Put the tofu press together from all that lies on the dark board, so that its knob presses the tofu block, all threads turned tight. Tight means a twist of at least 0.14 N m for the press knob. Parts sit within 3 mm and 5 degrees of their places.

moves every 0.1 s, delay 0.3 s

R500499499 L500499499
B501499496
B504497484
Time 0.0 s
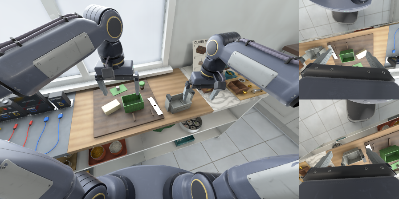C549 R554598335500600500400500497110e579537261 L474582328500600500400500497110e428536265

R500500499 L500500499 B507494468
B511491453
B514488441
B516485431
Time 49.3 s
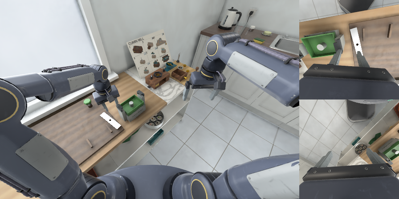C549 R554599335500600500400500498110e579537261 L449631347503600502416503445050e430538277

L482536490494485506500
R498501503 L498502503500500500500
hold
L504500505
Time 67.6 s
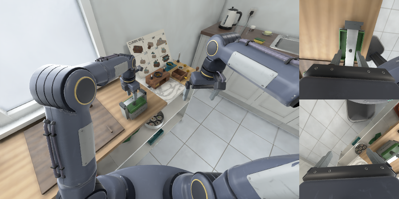C549 R554599335500600500400500498110e579537260 L473627366500600500571500430046e455544294

L447499502500501500500
L447502502
L445504502500501501500
L446506502
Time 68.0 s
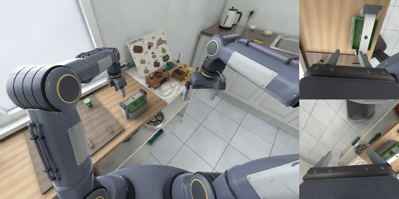C549 R554599335500600500400500498110e580537260 L453624368501600500571499429060e447543293

L446509502500502500500
L447511502
L448513502
L450515502501501500500
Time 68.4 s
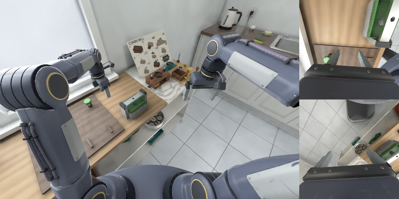C549 R554599335500600500400500498110e580537260 L430627369500600499569499428060e439545295

L452515502
L461513501500501501500
L471511501
L481507500
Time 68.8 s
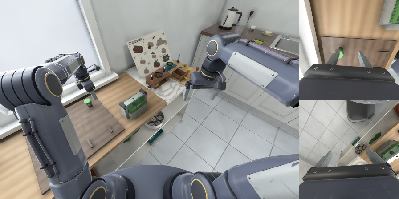C549 R554598335500600500400500498110e580537260 L410633370501600500568500427060e432549299

L488504499
hold
L499500500
L500499500
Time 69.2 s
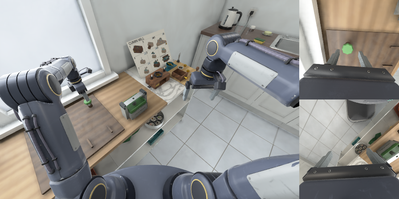C549 R554598335500600500400500498110e580537260 L400636370500600500568500427060e428552301

hold
hold
hold
L500503499
